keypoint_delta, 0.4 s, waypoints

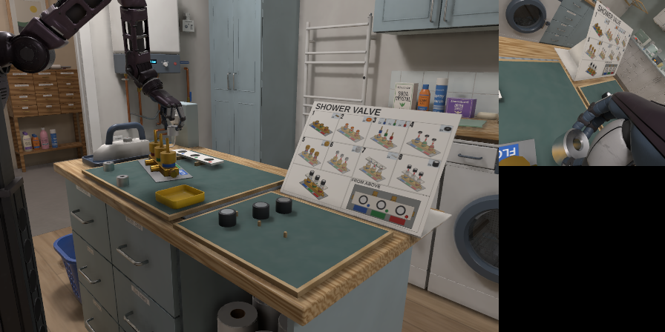R -238 191 1150, 1 100 -1, 94 -1 -33, 29, tips 13 19 104, 20 61 105, 5 60 105, -8 34 48, -18 34 44. Base. Camera 372, 0 27 96, 100 0 0

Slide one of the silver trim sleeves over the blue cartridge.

R474497533512500496486501511t501510498i498495499m500496499r500500500l500500500
